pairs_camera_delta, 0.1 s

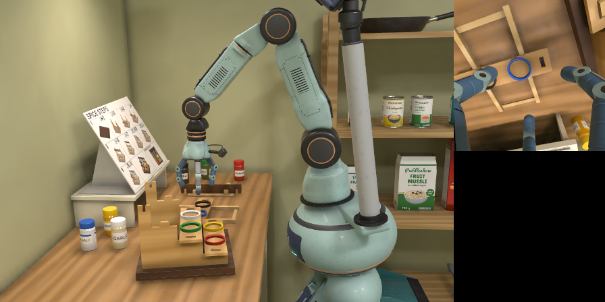R -95 109 1542, 0 97 23, -80 14 -58, 92, tips 0 -54 146, 47 27 147, -47 27 147. Base. Camera 1445, -3 -97 -23

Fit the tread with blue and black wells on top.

position x=-3 y=+11 z=+29 rotation rx=+0.3 ry=+14.8 rz=+3.6 thumb thumb_x=+0 thumb_y=+1 thumb_z=+0 index index_x=+1 index_y=+1 index_z=-1 middle middle_x=+0 middle_y=+0 middle_z=+0 | base forward=+0 left=+0 turn_left=+0.0
